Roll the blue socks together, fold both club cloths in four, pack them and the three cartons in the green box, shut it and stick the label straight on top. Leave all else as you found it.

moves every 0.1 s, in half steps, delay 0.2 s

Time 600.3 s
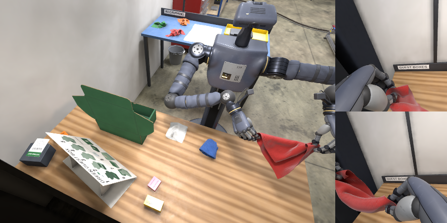C550 R606661355571561464469481407000t513540625i520551626m504550626r487547622l472549609e511673420 L651648332462589475486521597000t515458623i521445625m504446625r487448622l472447610e731627415

R494472502507504529500 L515558501500520519500
R496480501505506528500e517442469 L502560506502518518500
R501484502504506526500 L487562511502516518500
R500486500506506525500 L478562511502516518500
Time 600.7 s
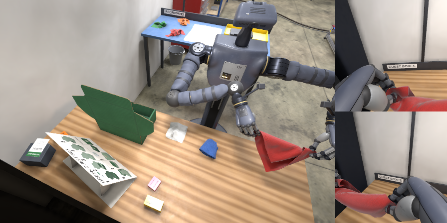C550 R604656356556575465470479407000t513540625i520551626m504550626r487547622l472549609e514663414 L654659332448583481497520598000t515458623i521445625m504446625r487449622l472447610e734636422

R500488500506506525500 L476560512504516520500
R503488501504506524500 L476560512504514520500
R503490501505506523500 L476560512504514518500
R500492500504504520500e521454487 L482552508502512514500
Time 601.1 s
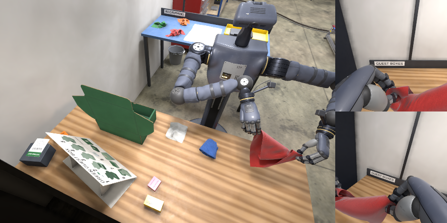C550 R604653356537587466470476408000t513540625i520551626m504550626r487547622l472549609e520650407 L648674336433574491507518598000t515458623i521445625m504446625r487449622l472447610e735639425

R500492500503504516500e510450491 L485542507502510512500
R498492501502504514500e508454493 L484538509502508512500
R501494502502502514500e511460494 L485532507501508510500e498500492
R503494501504502511500 L491528505501506508500
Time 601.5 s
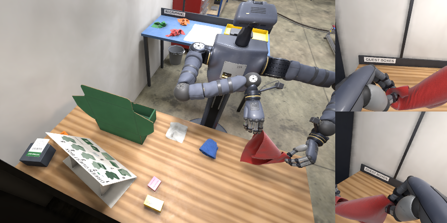C550 R604652356523592467470475408000t513540625i520551626m504550626r487547622l472549609e524640405 L644684338425567499514517598000t515458623i521445625m504446624r487449622l472447610e733637421

R502494499502502508500 L493522504502506506500
Re502482499 L496512501e498494492
R498500501501500502500 Le496496495
hold
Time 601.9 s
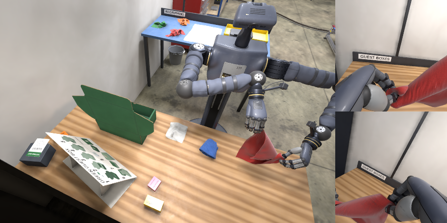C550 R604651356517593469471474408000t513540625i520551626m504550626r487547622l472549609e526637404 L643688338423563502517517597000t515458623i521445625m504446624r487449622l472447610e733637419

hold
hold
hold
hold
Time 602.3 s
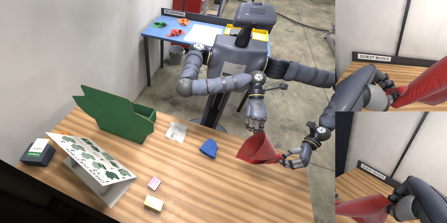C550 R604651356517594469471474408000t513540625i520551626m504550626r487547622l472549609e525635404 L643688338423563502517517597000t515458623i521445625m504446624r487449622l472447610e732636418

hold
hold
hold
hold
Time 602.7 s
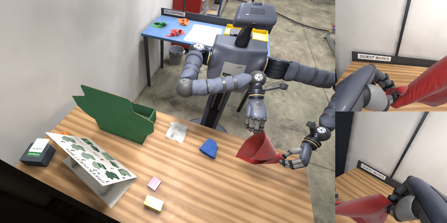C550 R604651356517594469471474408000t513540625i520551626m504550626r487547622l472549609e525635404 L643688338423563502517517597000t515458623i521445625m504446624r487449622l472447610e732636418

hold
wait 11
Lt501498499i500501499m500497500r500495500l499496500
Lt500510501i500491501m500489501r500486501l499491500
Lt500519502i500484501m500487501r500482500l500482500
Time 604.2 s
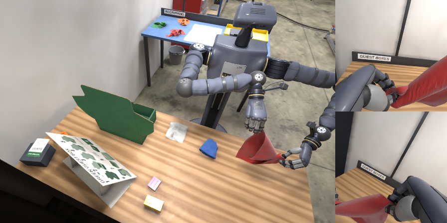C550 R604651356517594469471474408000t513540625i520551626m504550626r487547622l472549609e525635404 L643688338423563502517517597000t515458623i521445625m504446624r487449622l472447610e732636418

Lt499520502i500484501m500486501r501486500l501483500
Lm500491500r501492499
Lt500505500r500494499l501494499
hold
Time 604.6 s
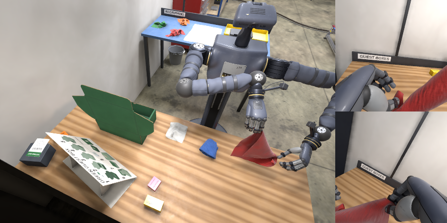C550 R604651356517594469471474408000t513540625i520551626m504550626r487547622l472549609e525635404 L643688338423563502517517597030t515476624i521430625m504431625r488432622l472429610e732636418

hold
hold
hold
hold
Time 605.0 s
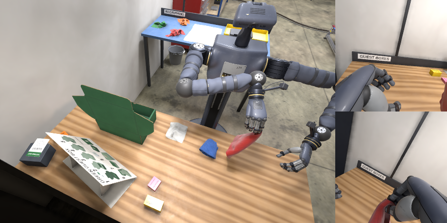C550 R604651356517594469471474408000t513540625i520551626m504550626r487547622l472549609e525635404 L643688338423563502517517597036t515478624i521427625m504428625r487427621l473425609e732636418

hold
hold
hold
hold
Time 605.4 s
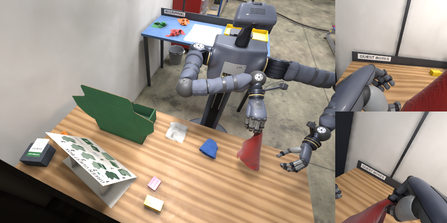C550 R604651356517594469471474408000t513540625i520551626m504550626r487547622l472549609e525635404 L643688338423563502517517597036t515478624i521427625m504428625r487427621l473425609e732636418

hold
hold
hold
hold
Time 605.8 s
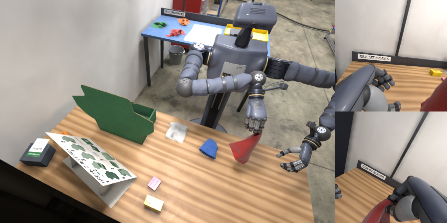C550 R604651356517594469471474408000t513540625i520551626m504550626r487547622l472549609e525635404 L643688338423563502517517597036t515478624i521427625m504428625r487427621l473425609e732636418

hold
hold
hold
hold
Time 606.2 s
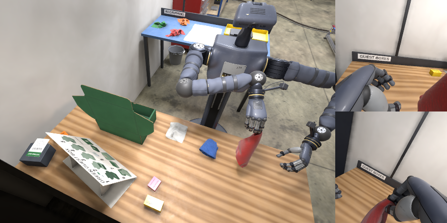C550 R604651356517594469471474408000t513540625i520551626m504550626r487547622l472549609e525635404 L643688338423563502517517597036t515478624i521427625m504428625r487427621l473425609e732636418

hold
Le501506502
hold
hold
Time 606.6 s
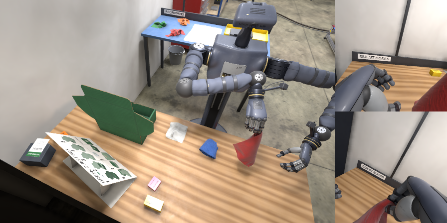C550 R604651356517594469471474408000t513540625i520551626m504550626r487547622l472549609e525635404 L643688338423563502517517597036t515478624i521427625m504428625r487427621l473425609e732637418

hold
hold
Le498500501
Le498500501
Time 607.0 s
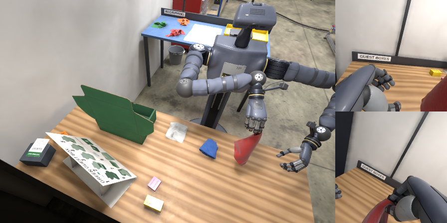C550 R604651356517594469471474408000t513540625i520551626m504550626r487547622l472549609e525635404 L643688338423563502517517597036t515478624i521427625m504428625r487427621l473425609e732637418

Le498500501
Le498500501
Le498500501
Le498500501
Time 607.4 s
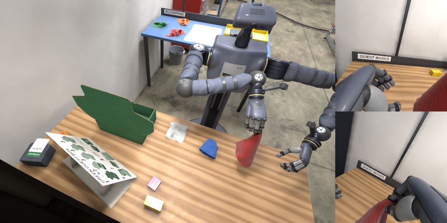C550 R604651356517594469471474408000t513540625i520551626m504550626r487547622l472549609e525635404 L643688338423563502517517597036t515478624i521427625m504428625r487427621l473425609e732637418

Le498500501
Le498500501
Le498500501
Le500500500
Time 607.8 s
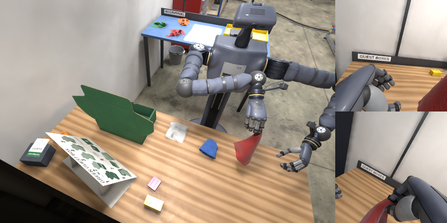C550 R604651356517594469471474408000t513540625i520551626m504550626r487547622l472549609e525635404 L643688338423563502517517597036t515478624i521427625m504428625r487427621l473425609e732637418

Le500500500
Le500502500
Le500502500
Le498500501
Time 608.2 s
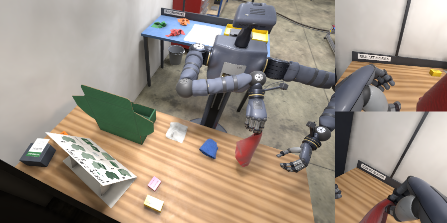C550 R604651356517594469471474408000t513540625i520551626m504550626r487547622l472549609e525635404 L643688338423563502517517597036t515478624i521427625m504428625r487427621l473425609e732637418

Le498500501
Le498500501
Le498500501
Le498500501
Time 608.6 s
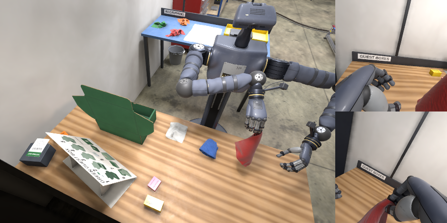C550 R604651356517594469471474408000t513540625i520551626m504550626r487547622l472549609e525635404 L643688338423563502517517597036t515478624i521427625m504428625r487427621l473425609e732637419

Le498500501
Le498500501
Le505560522
L502500499501500502500e498502501
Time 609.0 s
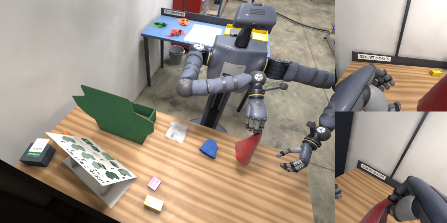C550 R604651356517594469471474408000t513540625i520551626m504550626r487547622l472549609e525635404 L643688338423563502517517597036t515478624i521427625m504428625r487427621l473425609e732637418

L508502498501502508500e498502501
L517506494502504512500
Re502500499 L524508490504506518500e498512501
L530510488505508522500
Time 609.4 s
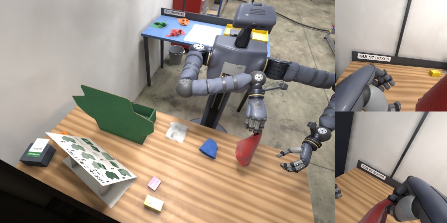C550 R604651356517593469471474408000t513540625i520551626m504550626r487547622l472549609e526636404 L644689338420560503517517597036t515478624i521427625m504428625r487427621l473425609e733639419

L538514488505510528500
Re504512499 L546506485505512534500e500606525
Re494478500 L552490485503512537500e466714564
L561500487504508539500e457708569
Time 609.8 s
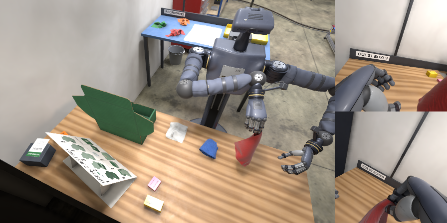C550 R604651357517594469471474408000t513540625i520551626m504550626r487547622l472549609e526638404 L645693337418557508520515597036t515478624i521427625m504428625r487427621l473425609e732646418

Re497496499 Le466714589
hold
hold
L657566491
